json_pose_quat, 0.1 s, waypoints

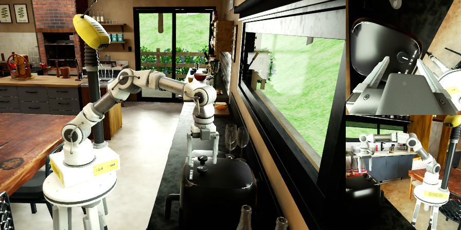R 556 267 344, 0 0 -100, -52 -85 0, 79. Camera 1163 -347 800, -75 59 -31, 62 79 0
{"arm": {"position": [0.556, 0.267, 0.344], "rotation": [0.002, -0.963, 0.270, 0.000], "gripper": 0.079}}

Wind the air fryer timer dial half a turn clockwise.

{"arm": {"position": [0.529, 0.254, 0.395], "rotation": [0.000, -0.963, 0.270, -0.003]}}
